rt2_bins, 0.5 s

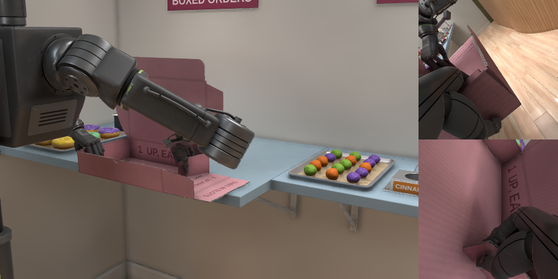R 489 -120 876, 24 -11 -97, 43 90 1, 0, tips 11 31 104, 18 40 105, 2 40 103, -11 40 102, -24 40 91. L 390 174 866, 0 -17 -98, 3 98 -17, 11, tips 12 -29 103, 18 -52 105, 4 -53 104, -10 -55 101, -23 -55 91. Base. Camera -575 -910 1262, 81 54 -22, 55 -83 0

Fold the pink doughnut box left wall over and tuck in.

0 128 128 128 128 128 128 255 128 128 128 128 128 128 128 128 128 128 128 128 128 128 128 128 124 127 169 127 128 211 129 129 128 128 126 128 128 128 128 128 128 128 128 128 128 128 128 128
